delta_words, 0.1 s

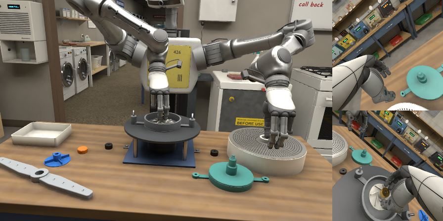R -4 284 834, 1 100 1, 8 1 -100, 37, tips 14 24 133, 27 78 135, 6 77 135, -11 45 64. L 307 283 643, 0 100 0, 6 0 100, 49, tips 13 -18 134, 26 -83 136, 7 -84 136, -11 -44 71. Base. Camera 1245, 1 31 95, 100 -4 0

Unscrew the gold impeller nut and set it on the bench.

R right 2 cw 29 tipleft 1 open 4t500499500i499501501m500502500r500499505 L right 1 open 1t500500500i500500500m500500500r500500499 B500500500
